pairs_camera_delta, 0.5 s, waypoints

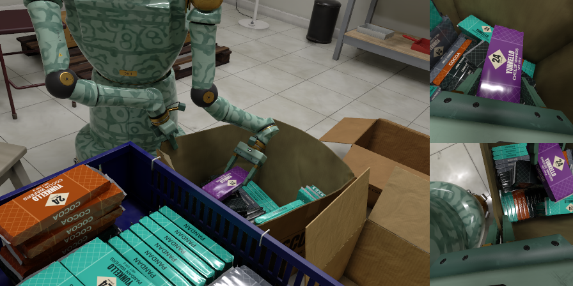R -150 9 1446, 29 74 61, 55 39 -74, 7. L 78 123 1447, -54 84 -7, -73 -43 53, 80. Camera 1160, 10 -83 -54

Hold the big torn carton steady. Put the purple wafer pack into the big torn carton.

R: position x=-1 y=-2 z=+1 rotation rx=+1.1 ry=-0.5 rz=+0.9 grip=-7 | L: position x=+0 y=+8 z=+6 rotation rx=-0.1 ry=-0.1 rz=+0.1 grip=-10
